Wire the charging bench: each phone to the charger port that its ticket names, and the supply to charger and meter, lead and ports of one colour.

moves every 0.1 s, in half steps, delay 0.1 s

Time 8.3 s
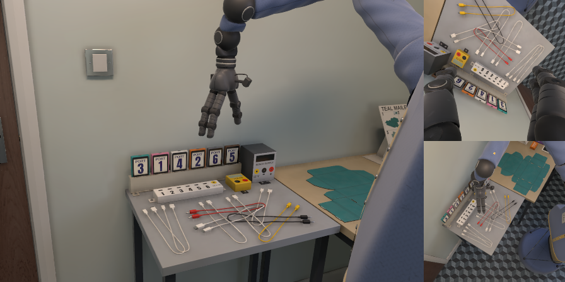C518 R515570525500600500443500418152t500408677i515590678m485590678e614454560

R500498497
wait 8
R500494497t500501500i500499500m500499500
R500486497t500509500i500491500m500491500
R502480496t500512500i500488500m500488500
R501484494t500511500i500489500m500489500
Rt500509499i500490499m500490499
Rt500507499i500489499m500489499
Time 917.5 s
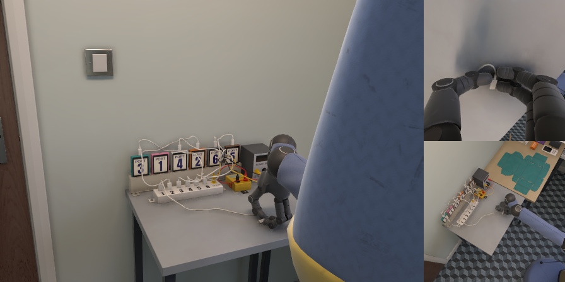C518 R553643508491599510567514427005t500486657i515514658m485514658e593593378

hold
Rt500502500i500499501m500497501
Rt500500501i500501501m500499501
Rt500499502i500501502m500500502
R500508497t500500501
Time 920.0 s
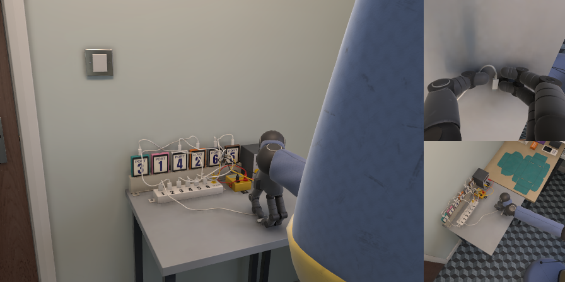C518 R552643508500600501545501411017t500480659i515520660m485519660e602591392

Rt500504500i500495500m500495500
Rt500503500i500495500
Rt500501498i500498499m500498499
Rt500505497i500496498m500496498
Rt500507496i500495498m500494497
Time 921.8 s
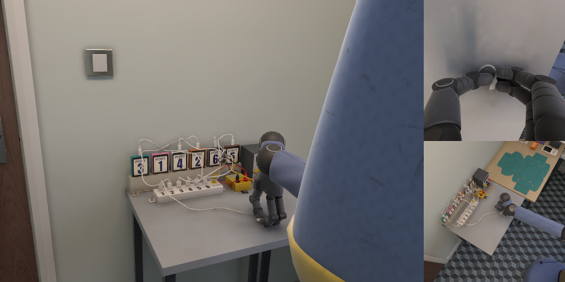C518 R552644508499600501545501411003t500486656i515512658m485513658e602591392

R500506497500498500500t500504499i500497500
R500504497500490500500t500505498m500495499
R502502499500478500500
R503498500500462500500
R504494499500446500500t500503500i500498500m500497500
R506490501500430500500t500501500i500499500m500498500
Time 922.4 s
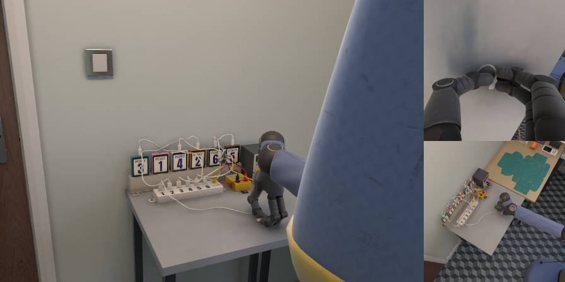C518 R552644508500600500562500422003t500487656i515512659m485512659e601591391

R507490500500422500500t500501501
R508492501501418502500t500501500
R507494500501418502500t500502500m500497499
R507496503501418502500i500498499
R508496504501418502500t500503499i500497499m500496499
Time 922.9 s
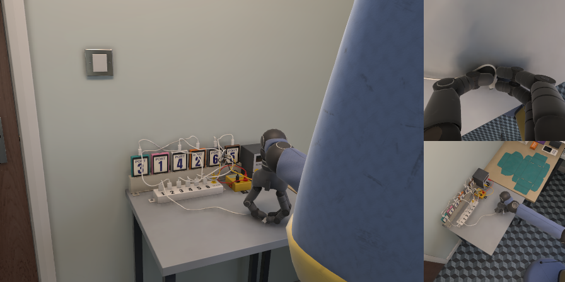C518 R554642509500600499598500482002t500487657i515512659m485512660e598592387

R511498505501418502500m500496498
R512498504503418500500t500504499i500496499m500495498
R516496506502420499500t500505498m500495497
R519496506500420500500i500496498m500494497
R520498508501418502500t500506497i500495497
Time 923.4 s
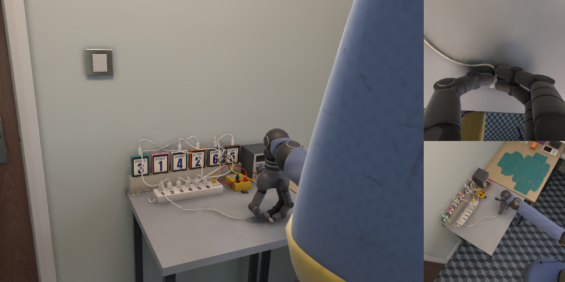C518 R557642511501600500585500553001t500488658i515511660m485512661e594592386

R520498508501418502500m500493496e470496506
R523496508500420500500t500506497i500494497m500492496
R526496509500420500500
R532498507500422500500t500507496
R533496506500424500500t500508496i500493496m500491495
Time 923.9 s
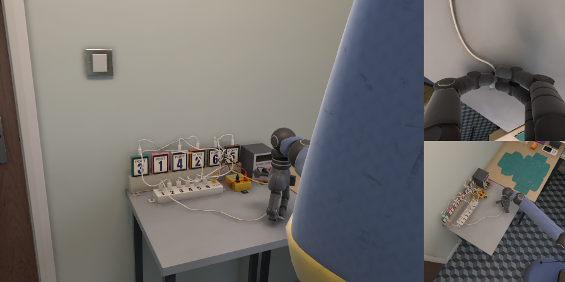C518 R563642514500600500527500596001t500488658i515511660m485512661e588591387

R531496505500432500500
R527498503498444501500
R521498502500460500500
R513496501500474500500
R507496500500488500500
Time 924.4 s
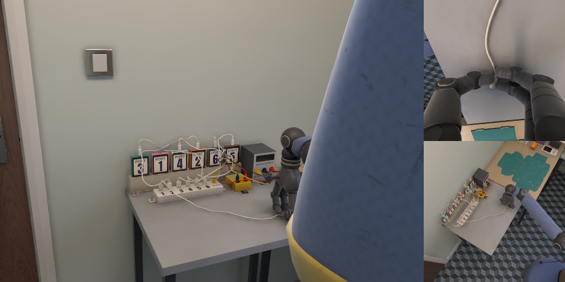C518 R570642515500600500476500597000t500488658i515510660m485512661e585590389

hold
hold
hold
R503494498
R506490498502498499500
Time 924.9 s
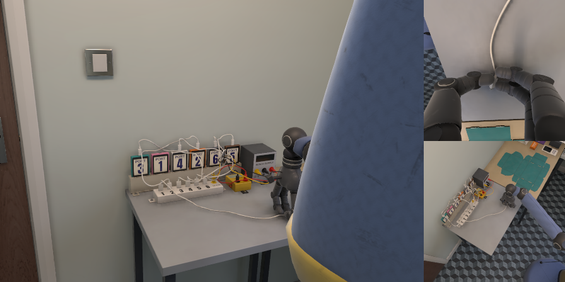C518 R571642515500600500474500596000t500488658i515510660m485512661e585590389

R508488497
R512492496
R511496495
R511498495
R511498495
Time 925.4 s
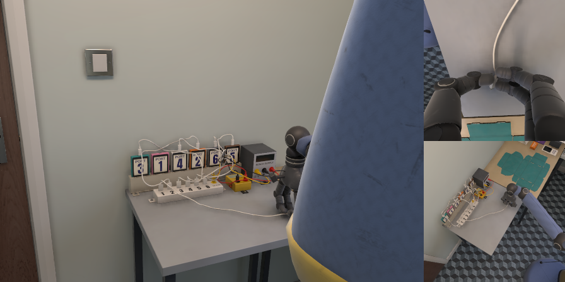C518 R574641515500600500473500596000t500488658i515510660m485512661e585590388

R514498495
R513496494
R511496495
R511496495
R511496495
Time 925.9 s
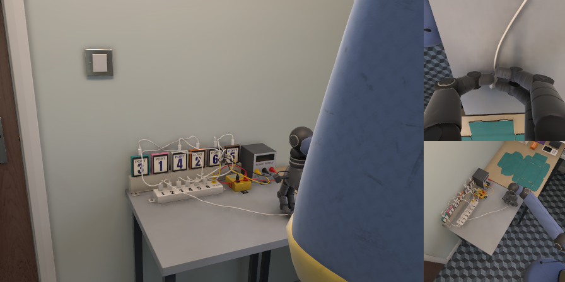C518 R577641514500600500473500596000t500488658i515510660m485512661e586591387

R511496495
R511498495
R514498495
R513496494
R511496495
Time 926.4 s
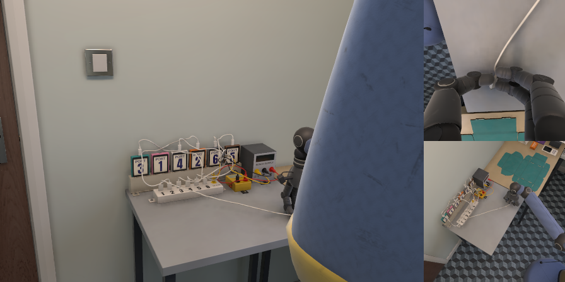C518 R580641513500600500473500596000t500488658i515510660m485512661e586591386

R511498495
R513498494
R513496494
R497496500
hold
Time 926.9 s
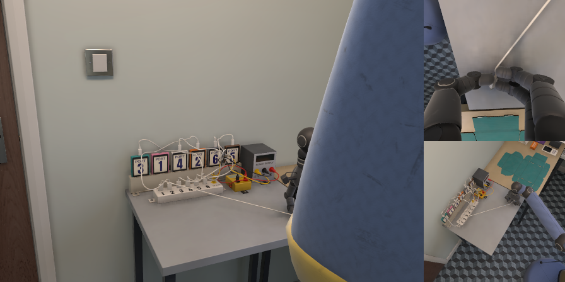C518 R582641513500600500473500596001t500488658i515511660m485512661e586591386

hold
hold
hold
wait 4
R498498497503504500500
R495498496506508501500
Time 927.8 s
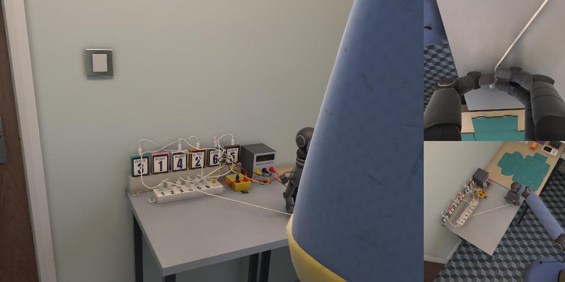C518 R581641513501600501474499596001t500488658i515511660m485512661e586591386

R492498499508516501500
R487498499511522502500
R484500499516530501500
R483500500518534502500
R484500502517530503500
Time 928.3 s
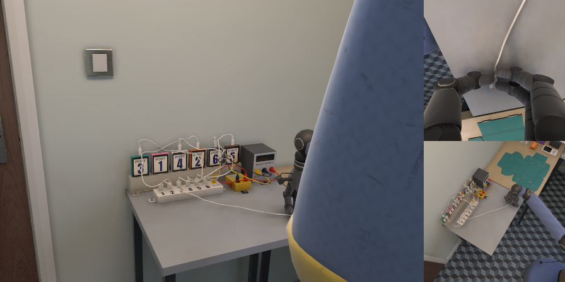C518 R578642513501600510492490599000t500488658i515510660m485512661e597593380

R486500500515526504500
R489500498511520502500
R493500497507512503500m500490495
R494498499501506502500t500504497i500497497m500494496
R499498498494504502500t500496500i500504499m500501498
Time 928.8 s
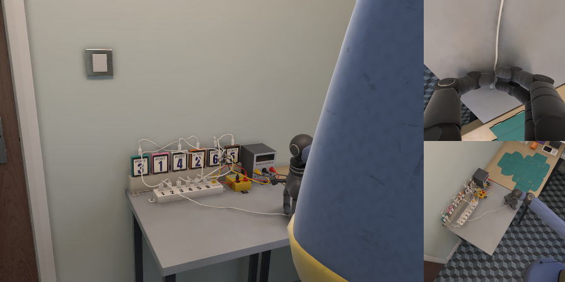C518 R575642514502598519510481598000t500488658i515510660m485512661e605594377

R500498500488508504500t500491501i500509500m500507499
R498496501483514504500t500490502i500509501m500508500
R497496500482518503500t500493501
R500494500484518502500m500503500
R502496499487518502500i500501500
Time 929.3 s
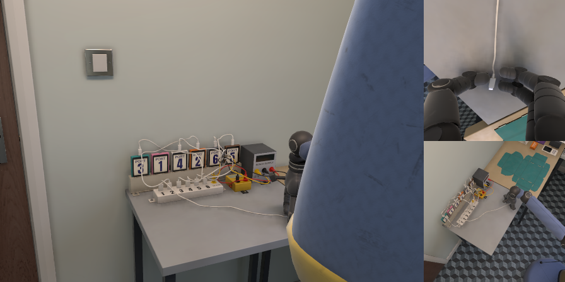C518 R575643514500600507522493597018t500479659i515519660m485520660e593592383

R502494499488518501500
R499496498493512500500t500501500
Rt500501500
hold
hold
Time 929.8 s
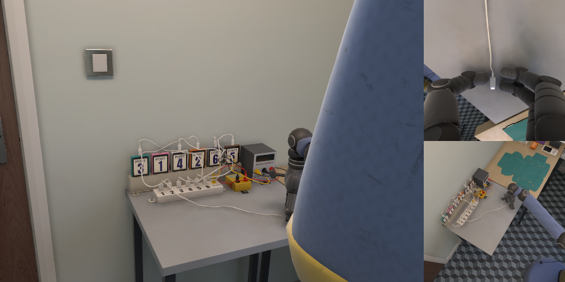C518 R575642515499600500531500595018t500479658i515520660m485520660e591592386

hold
R497500495502496499500
R495502493502494499500
hold
R498498497500498500500
hold
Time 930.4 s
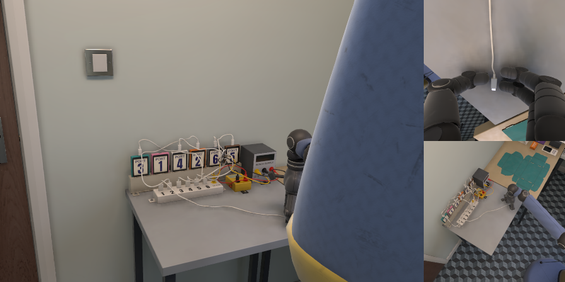C518 R574643514500600500529500596018t500479658i515520660m485520660e591592385

hold
R500496497
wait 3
R500502497
R499506498
R500510497
R500512497t500503501i500496501m500497501
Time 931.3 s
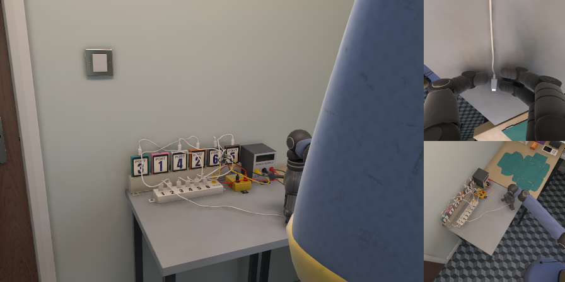C518 R574643514500600501529499596018t500479658i515519659m485519659e592592385

R500510497t500504501m500496501
hold
Rt500503501i500496501m500496501
Rt500503501m500496501
R500508493i500497501
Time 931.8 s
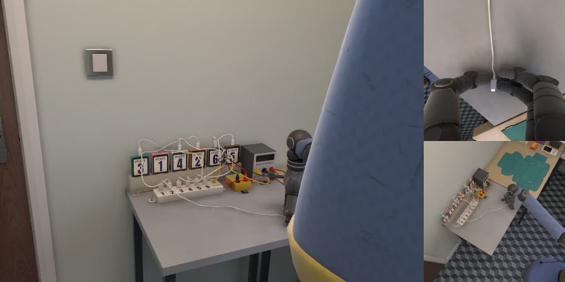C518 R574643514500600501529499596009t500483658i515515659m485515659e592592386

Rt500501499i500498499m500498499
Rt500504497i500496498m500496498
Rt500506496i500495497m500494497
hold
R499508496t500507497i500496498m500493498
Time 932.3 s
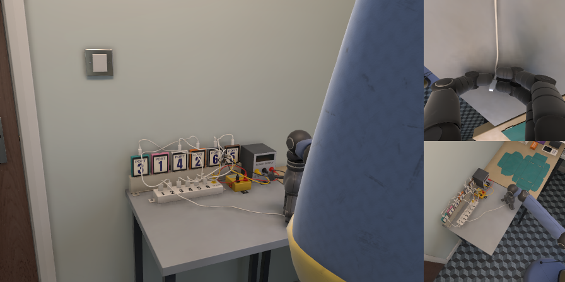C518 R574644514500600501528499596004t500485656i515511658m485514658e592592386

Ri500496499
hold
hold
hold
hold
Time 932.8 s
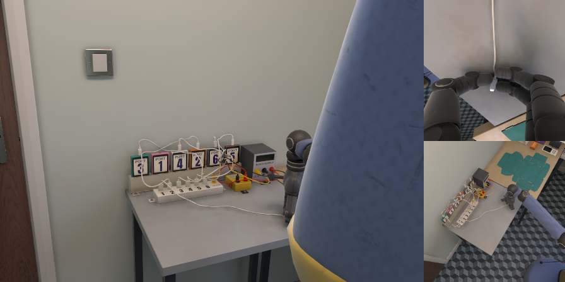C518 R574644514500600501528499596003t500486657i515509658m485514658e592592386

hold
hold
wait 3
R499504496
R498496497501502502500
R490482497505506504500
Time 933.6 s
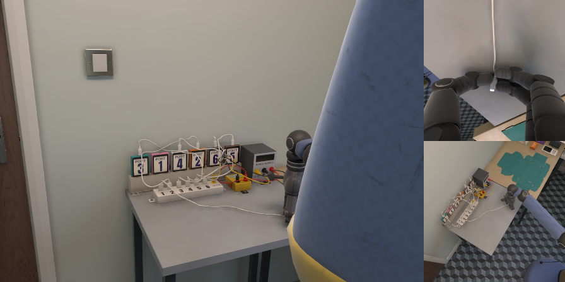C518 R574644514500600500529499596003t500486657i515509658m485514658e592592385

R482464496512508506500t500508496i500496498m500492497
R469448495517512510500
R457442494520516515500m500491497
R443444496523516518500t500508496i500495498
R436450496524516520500
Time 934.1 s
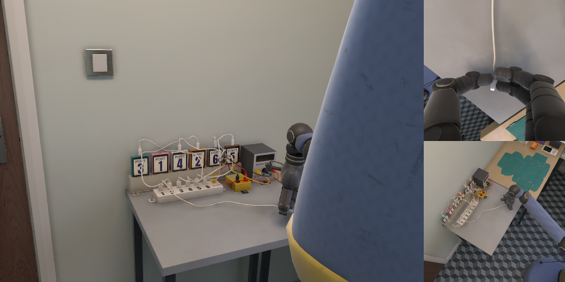C518 R566633514492599514539490592003t500486657i515509658m485514660e585593376

R430458495524514520500t500509496
R428462495524514520500t500509495i500495498m500491496
R426462496524514520500
R426462496524514520500
R426462496524514520500
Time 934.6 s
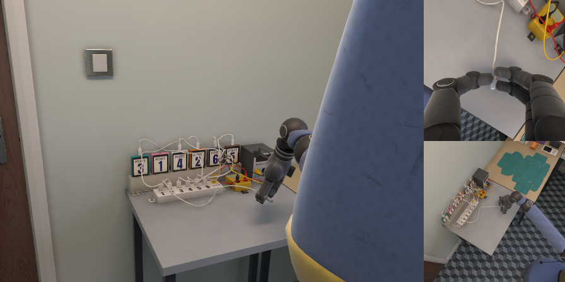C518 R547623514478591536553480583002t500486658i515509659m485514660e580593364

R425464495524514520500
R422464497527514520500e534506468
R424466500526514519500e545506478
R426466503527512517500
R424466507527510517500
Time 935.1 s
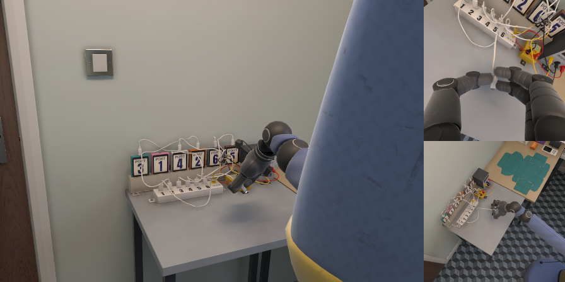C518 R527614515470577557566474570002t500486658i515508659m485514660e590594357

R421470510527508517500
R422470514527508520500
R423472516527508520500
R423472516526508523500e465496488
R423472516525506524500e494500509
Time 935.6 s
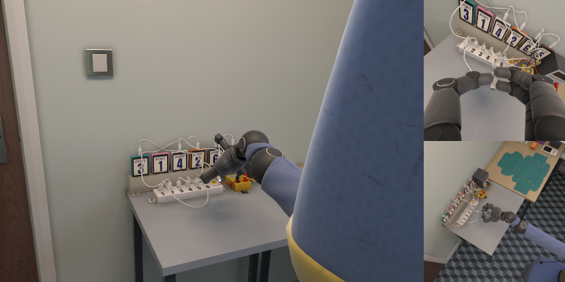C518 R507606519464556575576471558002t500486658i515508659m485514660e584594354

R424472517523506525500e502500520
R426474521521506527500
R424474525521504527500
R427478532520502525500
R434482542518502522500
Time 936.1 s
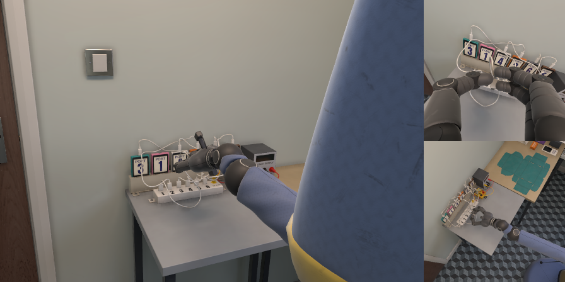C518 R487599526459532585585479549002t500486658i515508659m485514660e578593358

R442488553516502518500
R445492561513502515500
R452496566510502510500
R453496568507502507500
R457496570506502505500e462480578
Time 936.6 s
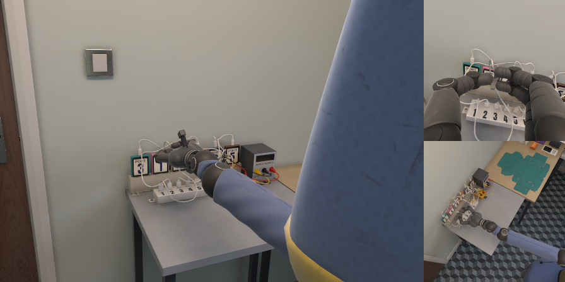C518 R472597542457516589588486545002t500486658i515508659m485514660e566589373

R460498568
R466500566500502500500
R471500560
R476500546
R483504532
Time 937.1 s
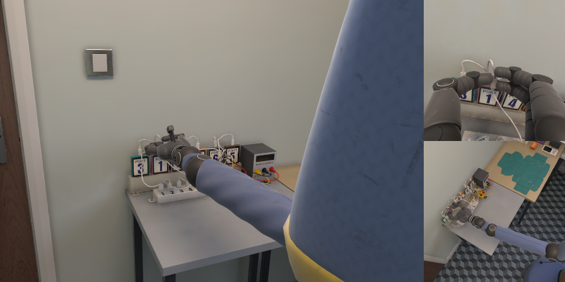C518 R463598560459513590589486543002t500486658i515508659m485514660e558583389

R488502518500500500500
R494502509
R498498501501500502500
hold
hold
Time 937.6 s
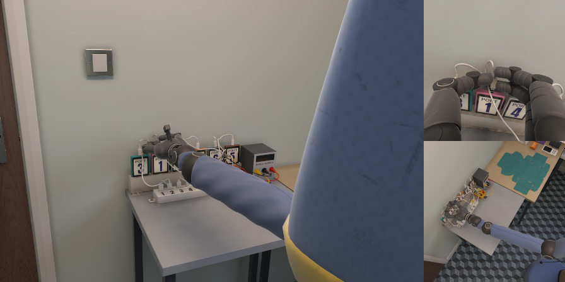C518 R461599564458512590589487543002t500486658i515508659m485514660e556582392

hold
hold
R504500495500506503500
R507502493500512507500
R499502488
R494500487501504502500
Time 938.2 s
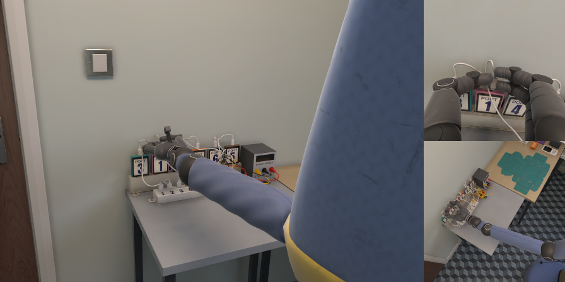C518 R461600563463511592592490539002t500486658i515508659m485514660e553581390

R492496489
R489496488
R487496489
R486496490
hold
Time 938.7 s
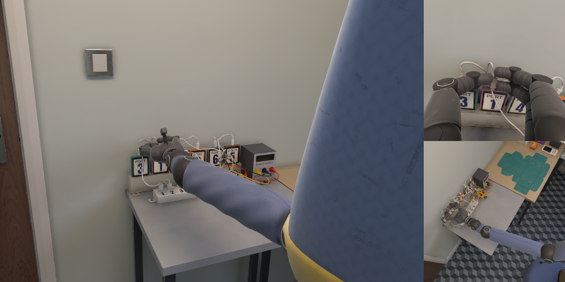C518 R459600561463511592592490538002t500486658i515508659m485514660e551581389

hold
R506496501
R511496505
R513496508
R510496507
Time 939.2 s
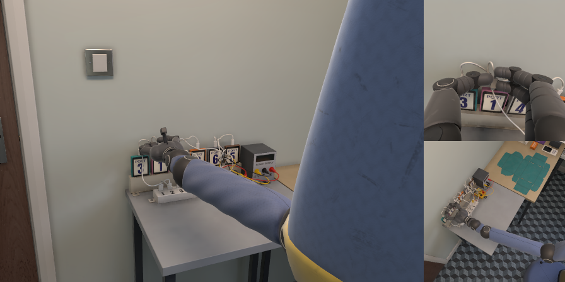C518 R460600562463511592592490538002t500486658i515508659m485514660e552581389

R506496505
R504496502
hold
hold
hold
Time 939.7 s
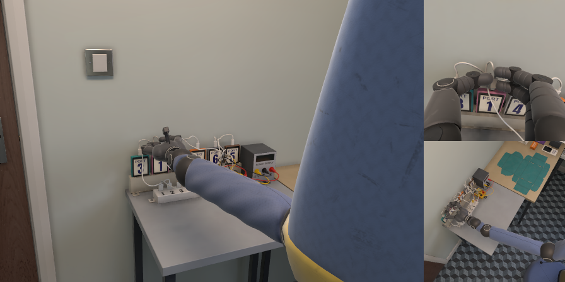C518 R461600563463511592592490538002t500486658i515508659m485514660e552581390

hold
hold
hold
R500496497
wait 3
R500498497
hold
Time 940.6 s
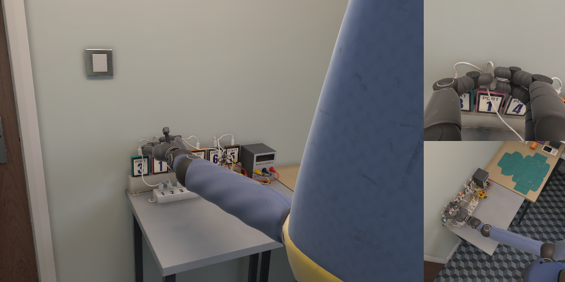C518 R461600563463511592592490538002t500486658i515508659m485514660e552581390

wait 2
R500498497
hold
R500498497
hold
R500498497
hold
R500498497
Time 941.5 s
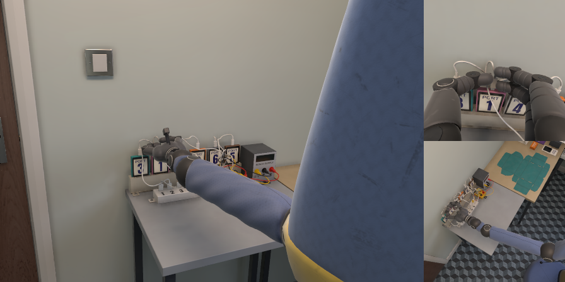C518 R461601563463511592592490538002t500486658i515508659m485514660e552581390

R498498497
hold
R500498497
hold
R500496497
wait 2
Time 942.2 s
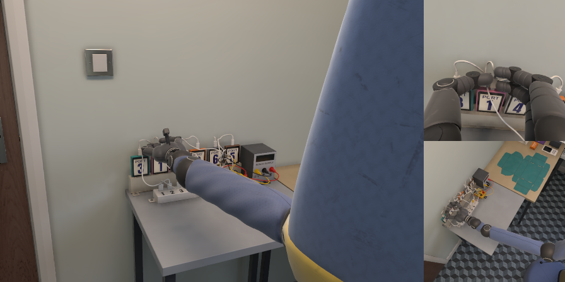C518 R461601563463511592592490538002t500486658i515508659m485514660e552581390

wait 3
R500494497
hold
R499494498
R497494500
hold
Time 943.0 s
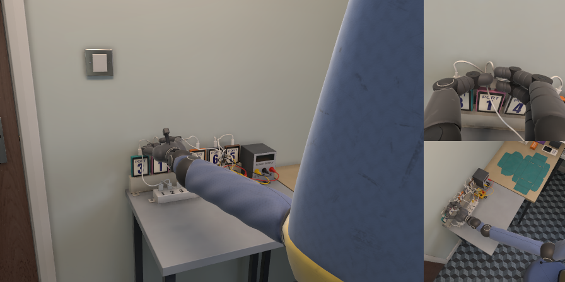C518 R461601563463511592592490538002t500487658i515508659m485514660e552581391

hold
Rt500509495i500496498m500489495
hold
hold
hold
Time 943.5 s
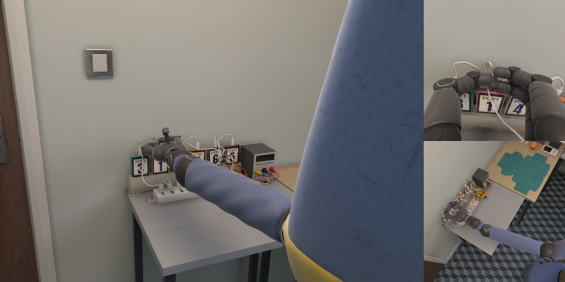C518 R461601564463511592592490538001t500487658i515507658m485514661e552581391

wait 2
R500498497
hold
R500498497
R500498497
hold
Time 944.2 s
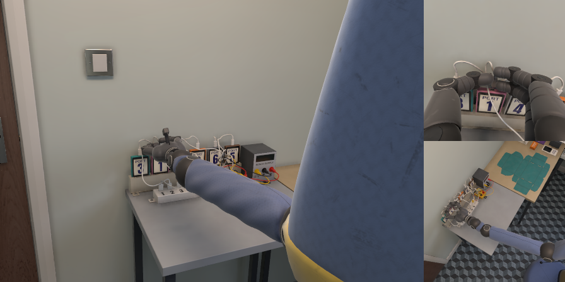C518 R461601564463511592592490538001t500487659i515507658m485514661e552581391

R500498497
hold
R499498498
hold
R500498497
hold
